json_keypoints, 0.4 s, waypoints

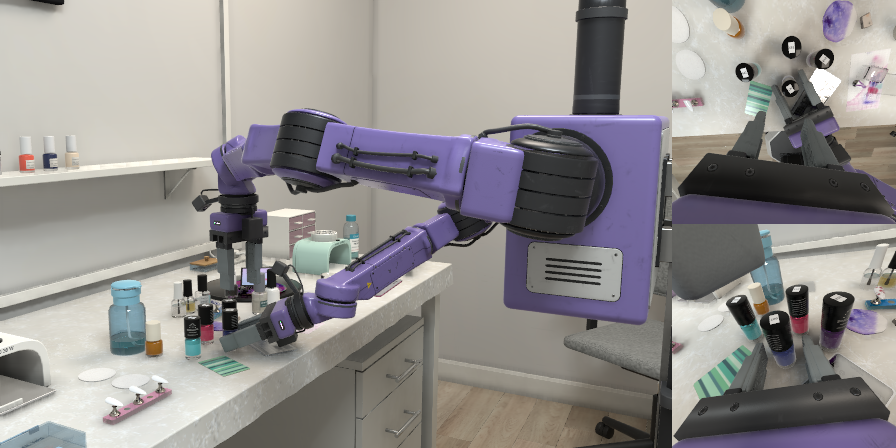R 656 29 22, 84 39 -38, 42 -91 0, 50. L 623 43 139, 0 0 -100, -25 -97 0, 50. Camera -66 995 423, 46 -88 -16, -89 -46 0
{"right": {"points": [554.7, -17.7, 67.0, 641.0, 60.7, 22.0, 670.3, -2.8, 22.0]}, "left": {"points": [623.0, 43.3, 259.0, 613.9, 8.8, 139.1, 631.4, 77.0, 138.9]}}

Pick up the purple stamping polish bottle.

{"right": {"points": [516.7, -53.1, 81.3, 602.9, 25.3, 36.1, 632.3, -38.2, 36.2]}, "left": {"points": [616.4, 28.6, 258.7, 598.4, -2.2, 138.8, 633.5, 58.8, 138.6]}}
